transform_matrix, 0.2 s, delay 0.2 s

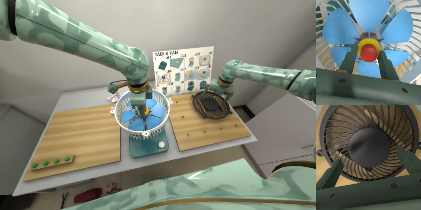R 479 -447 873, 0 0 -100, -62 -79 0, 110. L 413 -12 997, 0 0 -100, 97 -23 0, 42. Base. Camera 139 -17 1367, 59 -13 -79, -22 -98 0
right matrix: 0.787 -0.617 0.001 0.479 -0.617 -0.787 0.004 -0.447 -0.001 -0.004 -1.000 0.873; gripper: 0.110
left matrix: 0.235 0.972 0.002 0.413 0.972 -0.235 -0.001 -0.012 0.000 0.002 -1.000 0.997; gripper: 0.042
base: 0.000 0.000 0.000

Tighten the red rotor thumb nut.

left matrix: 0.236 0.972 -0.003 0.415 0.972 -0.236 0.002 -0.012 0.001 -0.004 -1.000 0.997; gripper: 0.000
